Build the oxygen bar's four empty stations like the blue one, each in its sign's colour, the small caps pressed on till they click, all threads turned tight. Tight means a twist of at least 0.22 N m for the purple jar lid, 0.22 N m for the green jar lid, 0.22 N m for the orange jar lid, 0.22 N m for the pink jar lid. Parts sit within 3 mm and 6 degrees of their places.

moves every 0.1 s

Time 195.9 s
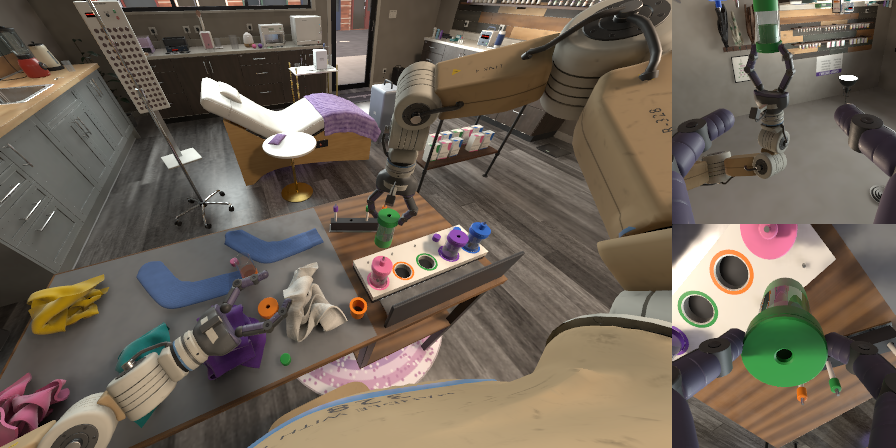C546 R537607358502600504408500539050t500467645i500533646e576515325 L467609306573500569431499573069t500543646i500457646e379587219 E478546

R559516505502500498500e542515494
R558517499e541515491
R557518495502500498500e540519489
R550520494
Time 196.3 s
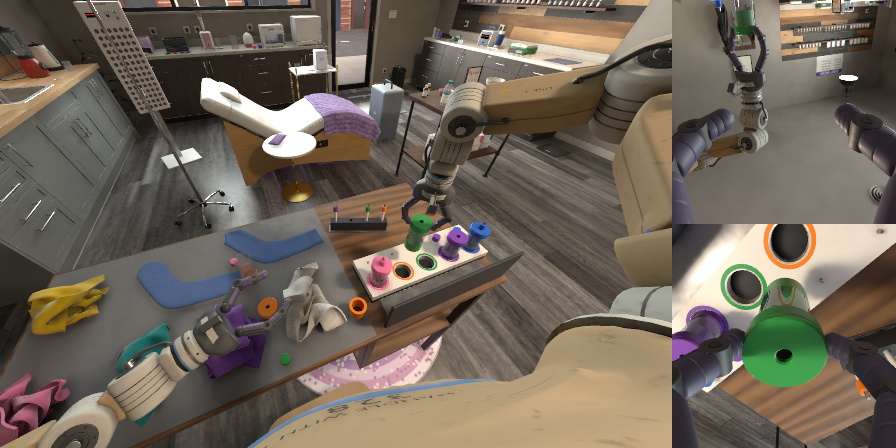C546 R559614359503600505408501539050t500467645i500533646e595523321 L466609306573500569431499573069t500543646i500457646e379587220 E478546

R543523494
R528521496501500499500e517519494
R516518497e508516498
R505509498e500507501
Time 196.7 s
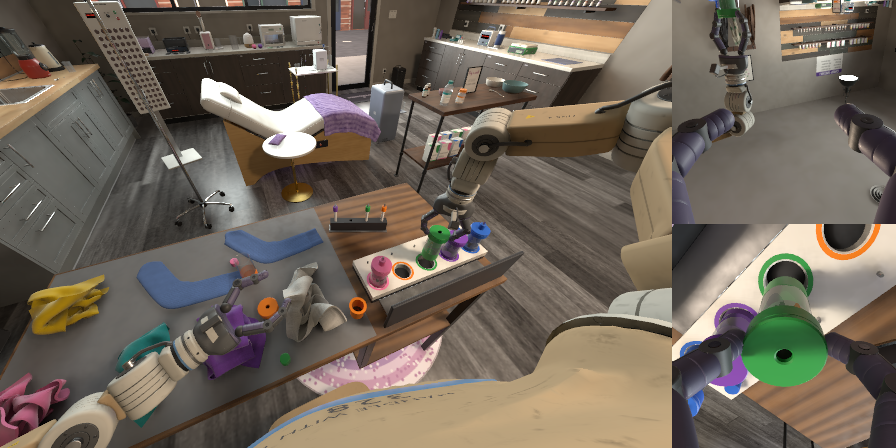C546 R575624358505600507408502539050t500467645i500533646e603530318 L466609306573500569431499573069t500543646i500457646e379587220 E478546

Re499503501
hold
hold
hold
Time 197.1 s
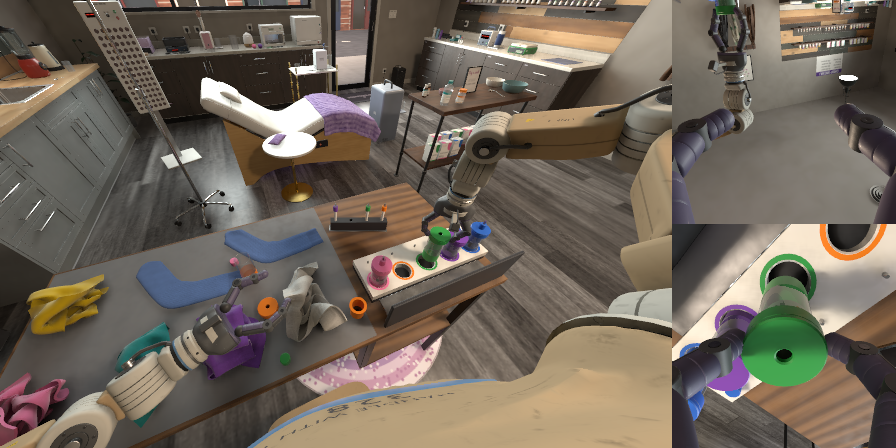C546 R575625358505600507408502539050t500467645i500533646e604531317 L466608306573500569431499573069t500543646i500457646e379587220 E478546

hold
R499498499 L499498498
L499497496
L498496495
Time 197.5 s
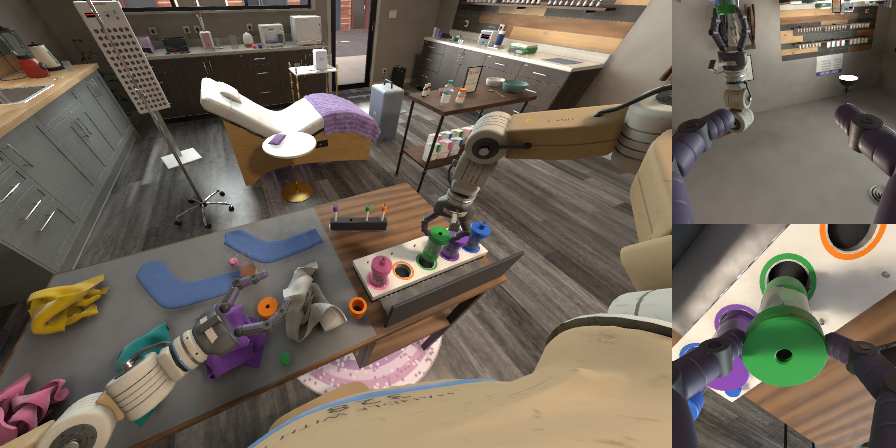C546 R575625358505600507408502539050t500467645i500533646e604531317 L466608306573500569431499573069t500543646i500457646e379587219 E478546

R499497498
hold
R499498499
hold
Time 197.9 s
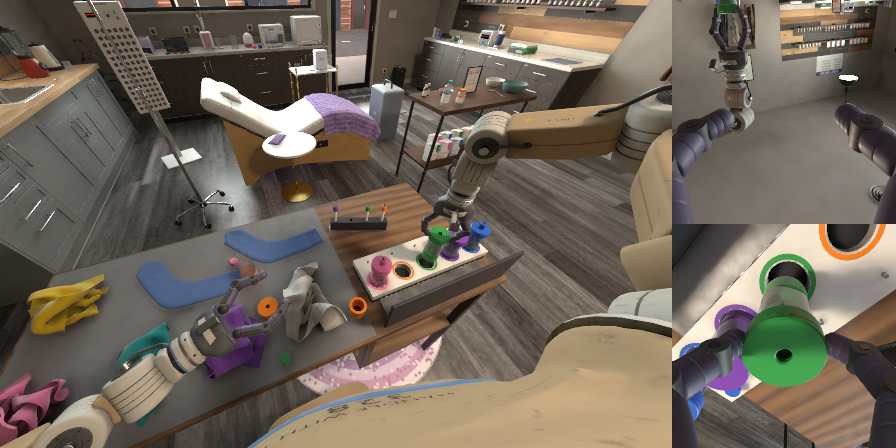C546 R575625358505600507408502539050t500467645i500533646e604531318 L466608305573500569431499573069t500543646i500457646e378587219 E478546

hold
hold
R497505494
R496513491500500501500e501512501
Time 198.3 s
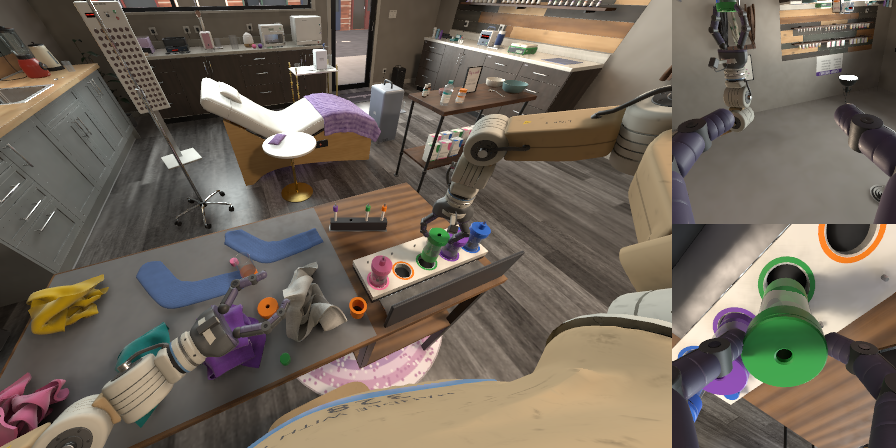C546 R574626357505600507408502539050t500467645i500533646e604531318 L466608305573500569431499573069t500543646i500457646e378587219 E478546

R497516493e502515501
R499516496e500515502
R499515498e497512503
R500514499e496511503
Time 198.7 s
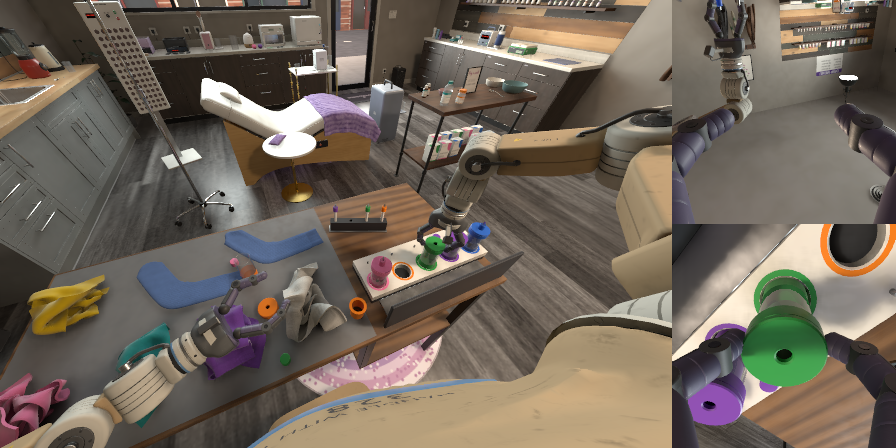C546 R574634356504600507408501539050t500467645i500533646e604537318 L466608305573500569431499573069t500543646i500457646e378587219 E478546

R500508498
hold
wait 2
Rt500522494i500466489
Rt500508499i500488498
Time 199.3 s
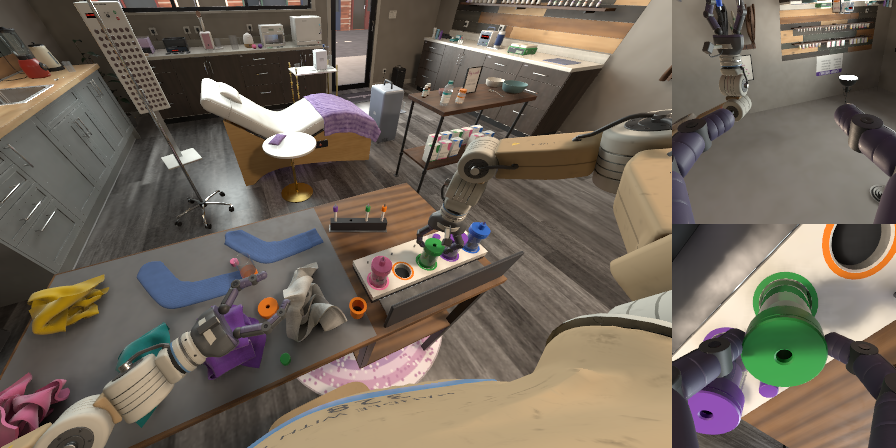C546 R574636356504600507408501539050t500467645i500533646e604539318 L466608305573500569431499573069t500543646i500457646e378587219 E478546

Rt500499500i500501500
Rt500497500i500503500
Rt500495500i500505500
Rt500492500i500508500
R499499499i500506500
Rt500496500
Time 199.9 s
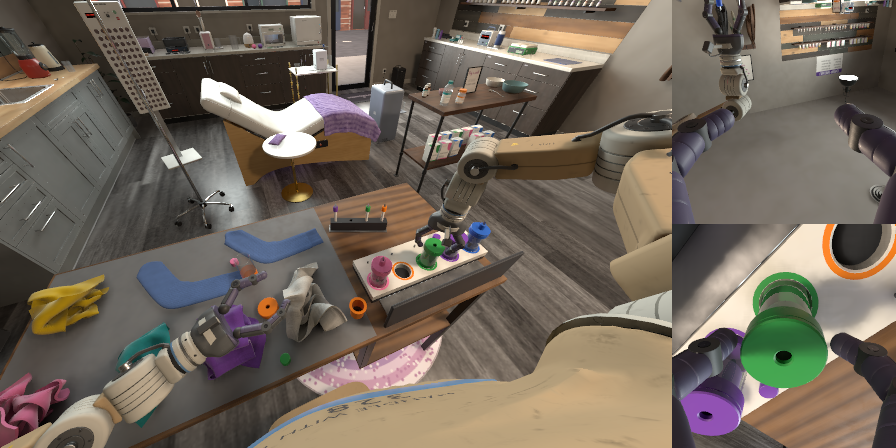C546 R574636356504600507408501539064t500460646i500540646e604539318 L466608305573500569431499573069t500543646i500457646e378587219 E478546

R500496499i500501500
R500486499
R498473498
R491458493499502500500
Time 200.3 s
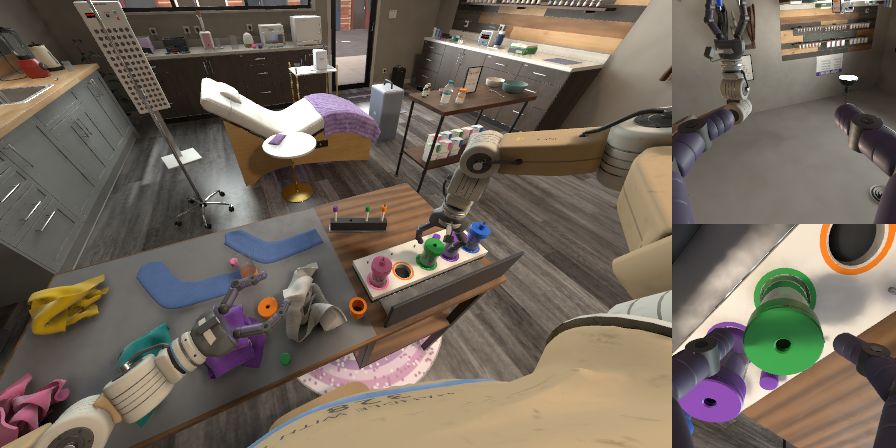C546 R574633356504600507408501539068t500457646i500542646e605537317 L466608305573500569431499573069t500543646i500457646e378587219 E478546

R481450487499503500500i500499500e496477500
R465460477499506500500t500507500i500490500e485474506
R450476468498508501500t500504500i500496500e474477512
R444494464497509501500t500509499i500487499e467487517
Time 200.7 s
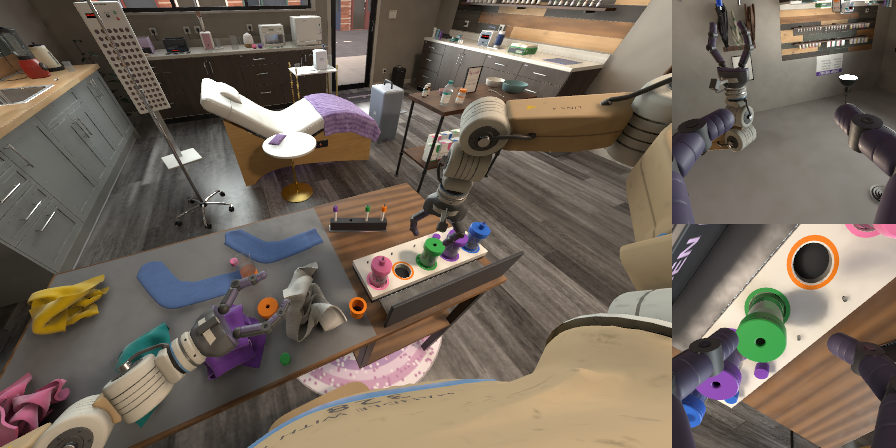C546 R563617349504600506411501545061t500460646i500538646e600527319 L466608305573500569431499573069t500543646i500457646e378587219 E478546

R442505463497510501500t500499500i500502500
R442511463498510502500
R442514463498510502500
R443517463498510502500
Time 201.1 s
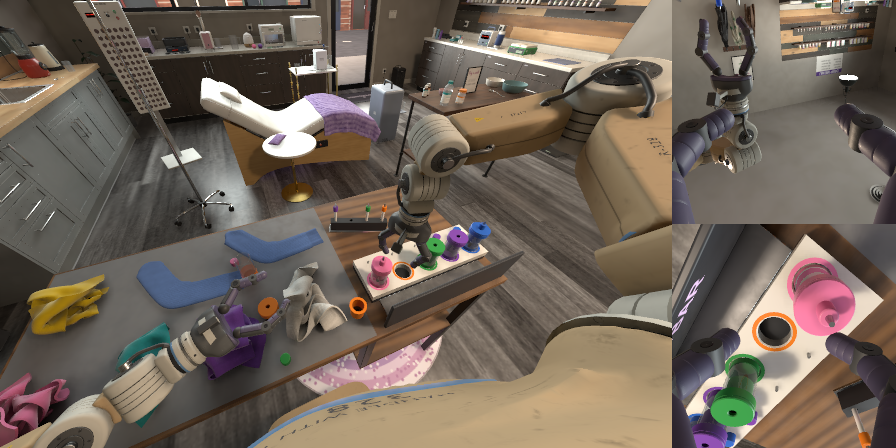C546 R537620333503600503419501558060t500461646i500537646e582528327 L466608305573500569431499573069t500543646i500457646e379587219 E478546

R446522464498509502500e445516512
R454531469498508502500e451521508
R464537476499506502500
R479535485499504502500
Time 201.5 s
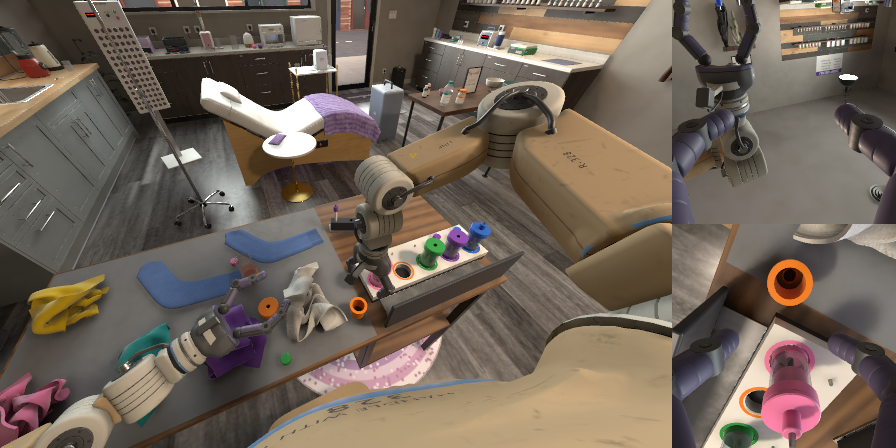C546 R517633321502600500426501567061t500461646i500538646e561537331 L466608305573500569431499573069t500543646i500457646e379587219 E478546

R492526493
R499515498
hold
hold
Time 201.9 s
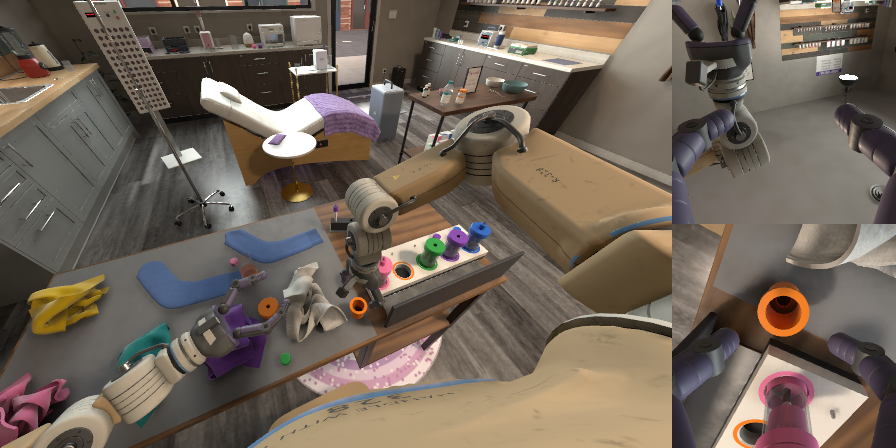C546 R515640319500600500427501568061t500461646i500538646e558543330 L466608305573500569431499573069t500543646i500457646e379587219 E478546

hold
hold
hold
R502499500
hold
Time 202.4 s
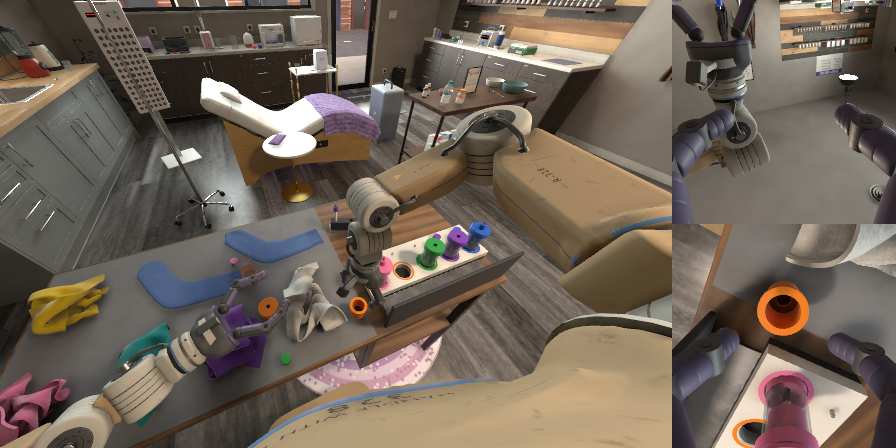C546 R515640319500600500427500568061t500461646i500538646e559543331 L466608305573500569431499573069t500543646i500457646e379587219 E478546

R502499499
hold
hold
R501508499
R501517499
